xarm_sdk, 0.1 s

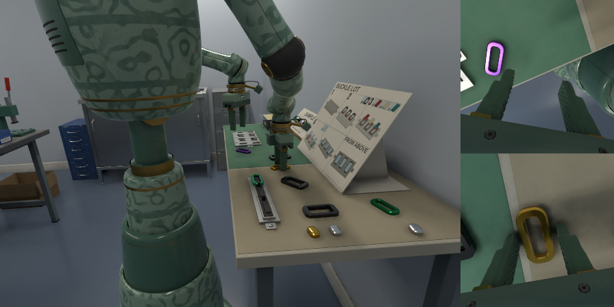R 377 -183 814, 0 0 -100, -55 -84 0, 44. L 351 -5 933, 0 0 -100, -98 -20 0, 52. Base. Camera -308 -702 1156, 62 71 -33, 74 -67 -5
right.set_servo_cartesian([377.5, -183.4, 813.8, 179.9, -0.2, -33.2])
right.set_gripper_position(344)
left.set_servo_cartesian([351.1, -5.0, 933.1, 179.8, -0.2, -78.5])
left.set_gripper_position(402)
base.move(0.0, 0.0, 0.0)

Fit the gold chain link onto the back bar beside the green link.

right.set_servo_cartesian([377.7, -183.6, 813.3, 179.9, -0.2, -33.2])
right.set_gripper_position(174)
left.set_servo_cartesian([351.1, -5.1, 933.1, 179.8, -0.2, -78.5])
base.move(0.0, -0.1, 0.0)
